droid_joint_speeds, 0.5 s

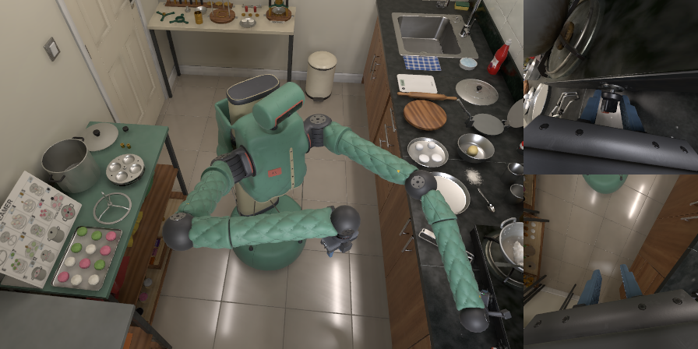R joints 129 37 -102 104 -57 95 -115, 677 -105 1135, 0 1 -100, 0 100 1, 34. L joints 104 16 -130 47 80 -105 62, 1031 387 860, -16 79 -58, 58 -40 -71, 34. Torso joints 455. Base. Camera 1034 -557 2274, -54 27 -80, 48 88 -2

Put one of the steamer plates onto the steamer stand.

[0.00, 0.00, 0.00, 0.00, 0.00, 0.00, 0.00, 0.69, 0.00, 0.00, 0.01, 0.00, 0.00, 0.00, 0.00, 0.47, 0.000, 0.000, 0.000, -0.002]
